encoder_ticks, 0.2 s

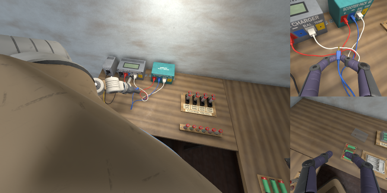R joints 27 46 -61 118 54 -96 131, 424 -378 1018, 52 -37 -77, -58 -82 0, 31, tips 0 -24 146, 0 24 146. L joints -33 28 7 120 -22 -48 141, 305 381 904, 60 4 -80, 17 -98 8, 5, tips 0 11 144, 0 -11 145. Torso joints 659. Base. Head 45 60. Camera 60 48 1512, 35 36 -86, 71 -70 0
2353,2572,1350,3394,2661,954,3543,31,0,-24,146,0,24,146,1677,2366,2129,3417,1802,1502,3654,5,0,11,144,0,-11,145,659,0,0,2048,2564,2726

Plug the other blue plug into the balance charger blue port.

2354,2572,1350,3394,2661,953,3544,31,0,-23,146,0,24,146,1715,2332,2174,3359,1873,1451,3692,0,0,-25,118,0,39,100,659,0,0,2048,2564,2726
